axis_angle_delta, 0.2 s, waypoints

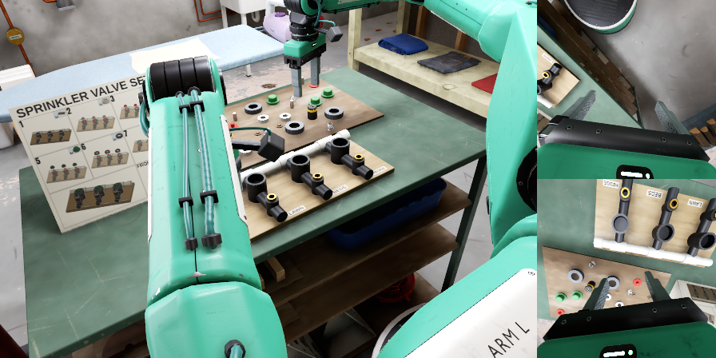R 543 -266 203, 0 1 -100, 29 96 0, 66. L 501 286 240, 0 0 -100, 0 100 0, 110. Base. Camera 255 620 629, 34 -72 -61, -93 -37 -8

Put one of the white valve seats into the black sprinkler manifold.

right position: 3.3 -3.6 -2.8; rotation: -0.01 -0.07 -1.00 7.5; gripper: 6.2
left position: 0.0 0.0 -0.1; rotation: 0.18 -0.98 0.08 0.1
base: 0.0 0.0 0.0
